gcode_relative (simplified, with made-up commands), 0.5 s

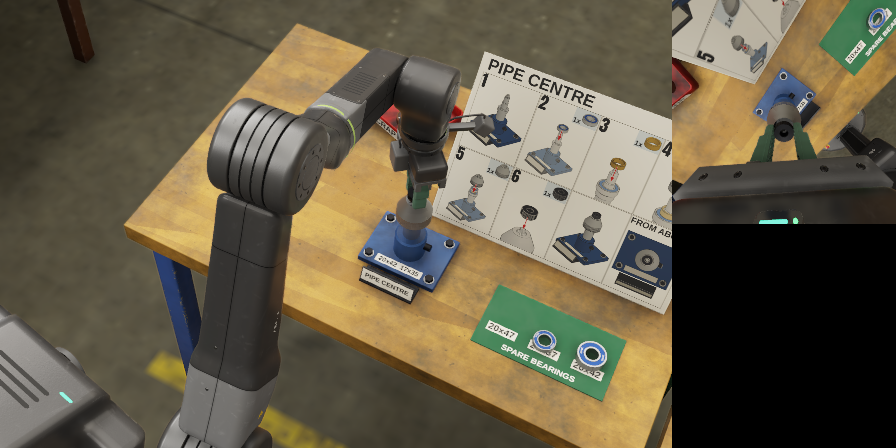R 573 -62 166, 0 0 -100, -79 -61 0, 26. Base. Camera -270 -323 1266, 54 25 -81, 44 -90 1

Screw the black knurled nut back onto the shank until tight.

G91 G1 X-0.4 Y0.2 Z-0.6 A0.1 B-0.4 C-58.8 S0.0
